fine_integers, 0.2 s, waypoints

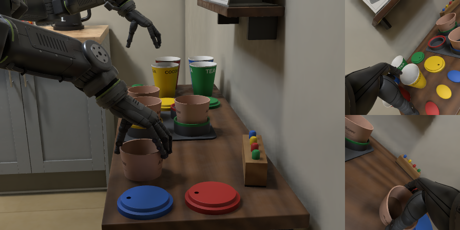R 473 -296 52, 0 0 -100, 99 -14 0, 81, tips 14 -12 103, 17 90 104, 3 84 105, -11 81 102, -23 82 89. L 484 333 172, 0 0 -100, -97 26 0, 81, tips 13 10 103, 18 -89 104, 3 -90 105, -11 -90 102, -24 -88 86. Base. Camera 472 -1075 370, 7 95 -30, 100 -8 -1
47292,-29625,5249,-23662,-20635,-62,8060,1376,-1156,10261,1745,9027,10377,328,8365,10501,-1102,8115,10181,-2342,8151,8916,48438,33276,17154,-19151,24898,19,8060,1268,1036,10330,1773,-8905,10425,334,-8954,10525,-1054,-9012,10210,-2366,-8788,8574,0,0,0

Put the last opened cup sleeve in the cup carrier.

48451,-27712,8249,-23732,-20669,46,7132,1269,-167,10483,1694,8164,10664,353,7728,10515,-1073,7851,10207,-2333,8181,8933,48428,33353,17136,-19305,24861,26,8060,1266,1036,10330,1774,-8905,10425,334,-8955,10525,-1055,-9012,10210,-2367,-8788,8574,-10,17,2
